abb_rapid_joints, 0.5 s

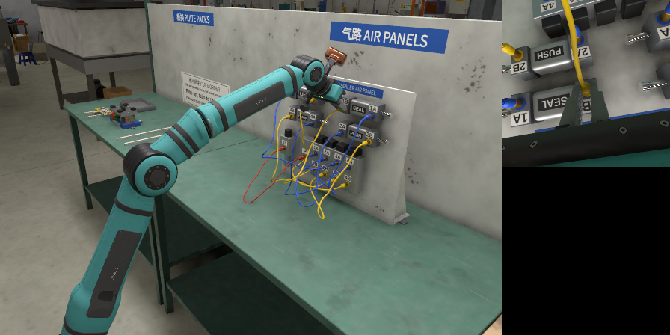R joints -15 22 50 6 57 -7, 971 268 1239, 72 28 -63, -37 93 0, 13. Base. Camera 318 -903 1597, 25 88 -41, 96 -28 0
MoveAbsJ [-15.3,21.9,50.3,5.6,56.9,-7.2], vmax, fine, tool0;
g_MoveTo 12.5;
Set_base [0.0,0.0,0.0];

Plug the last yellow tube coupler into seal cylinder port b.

MoveAbsJ [-15.3,21.6,50.6,5.6,57.0,-7.2], vmax, fine, tool0;
g_MoveTo 27.5;
Set_base [-0.5,-0.2,0.0];
